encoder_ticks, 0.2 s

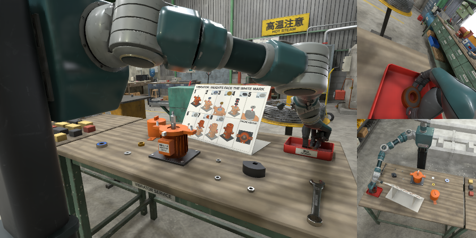R joints 72 48 -93 48 -116 39 -134, 694 -457 873, 0 0 -100, 88 -47 0, 44, tips 14 13 124, 24 72 125, 6 71 125, -10 43 56, -22 41 51. Torso joints 758. Base. Camera -220 -418 1190, 82 52 -23, 53 -85 -4
2865,2589,990,2598,729,2493,521,44,14,13,124,24,72,125,6,71,125,-10,43,56,-22,41,51,758,0,0,2048

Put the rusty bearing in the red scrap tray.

2866,2590,989,2601,728,2496,522,29,16,36,121,23,60,122,6,61,122,-10,43,56,-21,41,51,758,0,0,2048
